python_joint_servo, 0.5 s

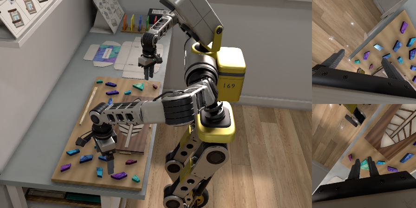R joints 85 76 -95 142 82 -85 105, 273 -250 137, 0 0 -100, 62 78 0, 23. L joints -31 119 15 110 -72 65 -123, 385 378 173, 0 1 -100, 50 -87 -1, 110. Torso joints 430. Base. Camera 180 1257 1097, 3 -80 -60, -100 -6 3
right.servo_j([1.482, 1.327, -1.654, 2.479, 1.426, -1.480, 1.829])
right.gripper.move(0.023)
left.servo_j([-0.548, 2.073, 0.263, 1.916, -1.258, 1.131, -2.143])
left.gripper.move(0.110)
torso.move(0.430)
base.move(0.000, 0.000, 0.000)

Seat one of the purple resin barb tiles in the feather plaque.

right.servo_j([1.282, 1.593, -1.791, 2.450, 1.169, -1.248, 1.749])
left.servo_j([-0.556, 2.076, 0.265, 1.910, -1.255, 1.128, -2.142])
